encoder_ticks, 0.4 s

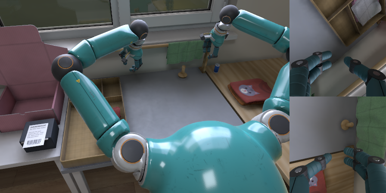R joints 151 79 -87 96 100 -91 50, 592 -239 229, 38 -1 -93, 93 -1 38, 24, tips 0 -21 145, 12 20 146, -12 20 147. L joints 153 67 -89 100 -87 93 112, 591 164 212, 43 15 -89, 57 72 39, 24, tips 0 21 146, 12 -20 147, -12 -20 147. Torso joints 264. Base. Camera -226 253 721, 74 -15 -65, -20 -98 0
3770,2950,1059,3146,3180,1015,2617,24,0,-21,145,12,20,146,-12,20,147,3788,2807,1032,3181,1058,3104,3318,24,0,21,146,12,-20,147,-12,-20,147,264,0,0,2048

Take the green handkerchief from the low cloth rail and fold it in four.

3770,2921,1065,3065,3172,1003,2572,24,0,-22,145,12,20,146,-12,20,146,3801,2731,1041,3184,996,3090,3258,25,0,22,145,12,-20,147,-12,-20,147,264,0,0,2048
